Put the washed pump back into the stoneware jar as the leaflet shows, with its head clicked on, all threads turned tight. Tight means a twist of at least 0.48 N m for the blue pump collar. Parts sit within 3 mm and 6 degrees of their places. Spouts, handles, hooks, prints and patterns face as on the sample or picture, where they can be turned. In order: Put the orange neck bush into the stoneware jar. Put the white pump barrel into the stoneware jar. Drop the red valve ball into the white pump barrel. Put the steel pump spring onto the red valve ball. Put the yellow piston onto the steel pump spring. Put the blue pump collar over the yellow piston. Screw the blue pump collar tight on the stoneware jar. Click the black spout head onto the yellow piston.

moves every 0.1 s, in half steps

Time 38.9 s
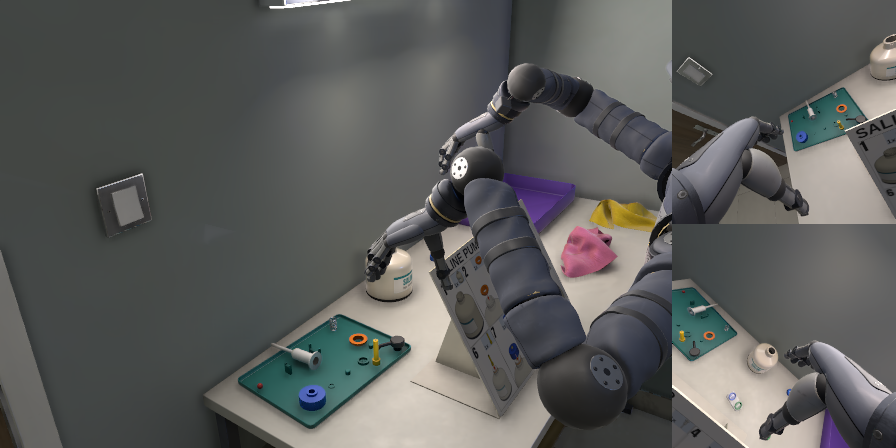C523 R567603556500600500412500548096t515488623i521606624m504606625r487607622l472604602e638575605 L524614462500600500588500453096t515512623i521394624m504394625r487393622l472396602e564610385

hold
R500494500 L500494500
R500482500e500482500 L500482500e500482500
R500466500e500466500 L500466500e500464500
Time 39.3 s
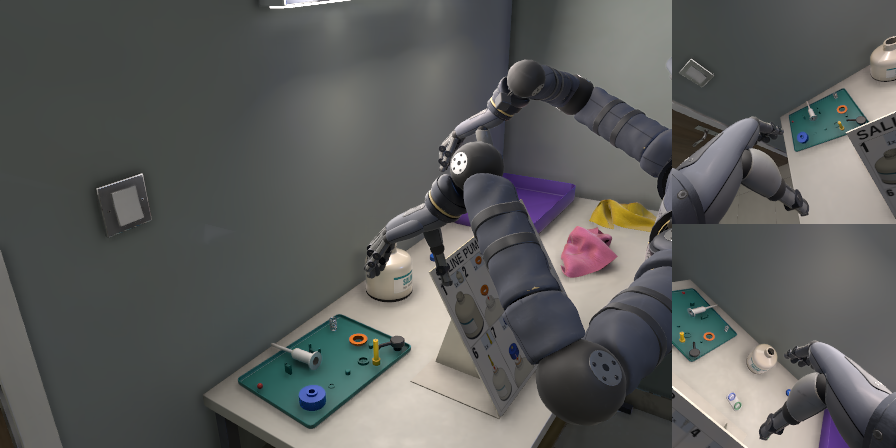C523 R567600556500600500412500548096t515488623i521606624m504606625r487607622l472604602e638574605 L524611462500600500588500453096t515512623i521394624m504394625r487393622l472396602e564608385

R502454499e500456500 L502454499e499458503
R502448499e499454498 L502448499e495458504
R500452500e500456500 L501454502e497458503
R500456500e500456500 L500456500e500456500
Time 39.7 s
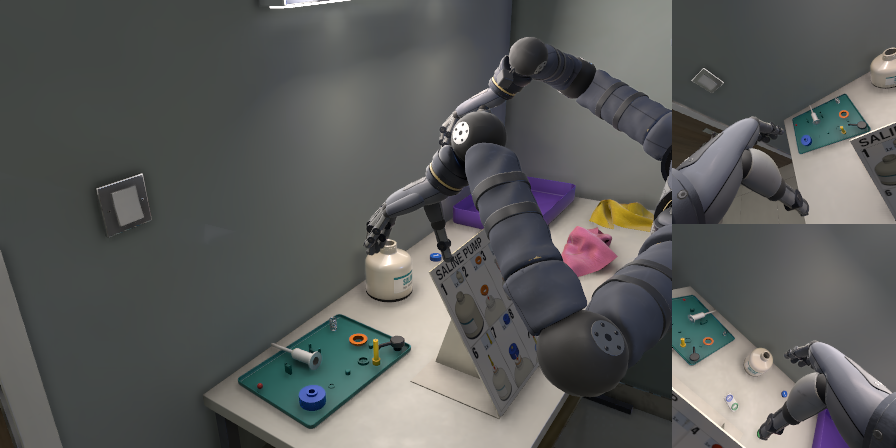C523 R567589556500600500412500548096t515488623i521606624m504606625r487607622l472604602e638564605 L525600462500600500588500453096t515512623i521394624m504394625r487393622l472396602e563599386

R500458500e500456500 L500456500e502456499
R500464500e501460502 L500464500e505456496
R502478499e501472504 L500478500e506466493
hold
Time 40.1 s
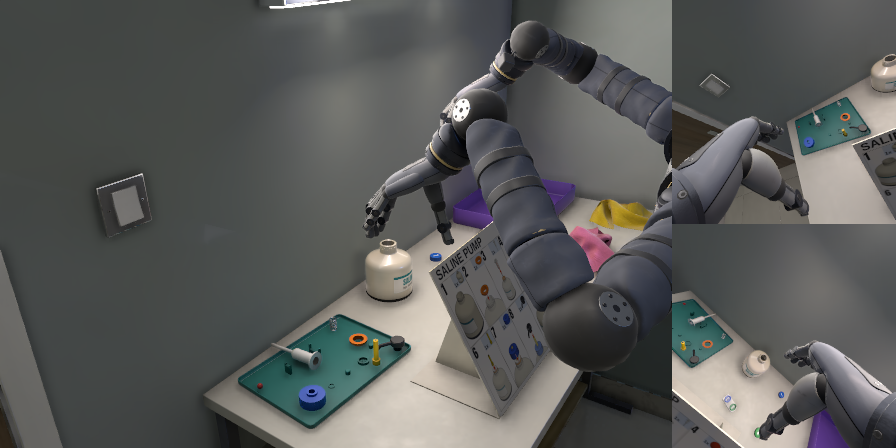C523 R567582556500600500412500548096t515488623i521606624m504606625r487607622l472604602e638556605 L525594461500600500588500453096t515512623i521394624m504394625r487393622l472396602e564590385

L500500500
hold
R498498501
hold
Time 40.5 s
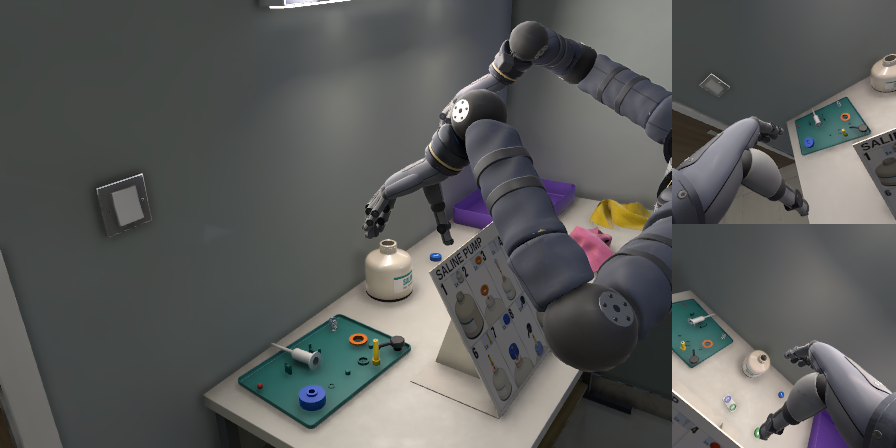C523 R567583556500600500412500548096t515488623i521606624m504606625r487607622l472604602e638556605 L524594461500600500588500453096t515512623i521394624m504394625r487393622l472396602e564590385

B501500496
B506500484
B512500466
R499502507 L497502508 B517499450
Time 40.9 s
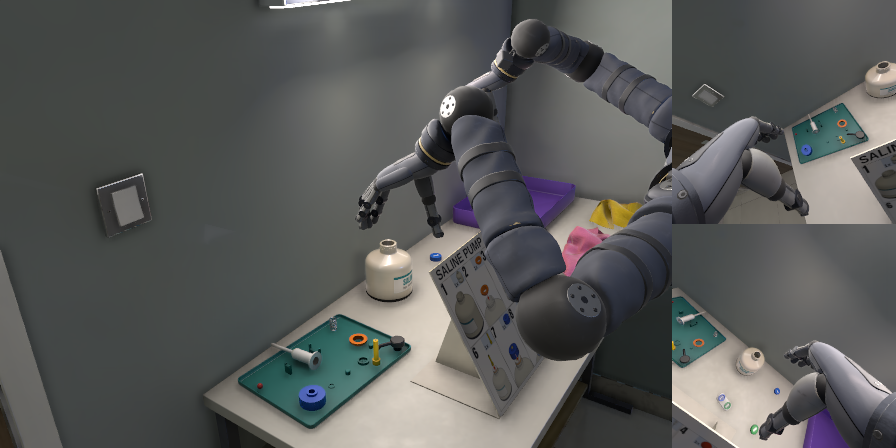C523 R569582563500600500416500554096t515488623i521606624m504606625r487607622l472604602e642556607 L521594472500600500585500447096t515512623i521394624m504394625r487393622l472396602e557590391

R499504512 L497502512 B520499440
B521499439
B519499446
B514499457
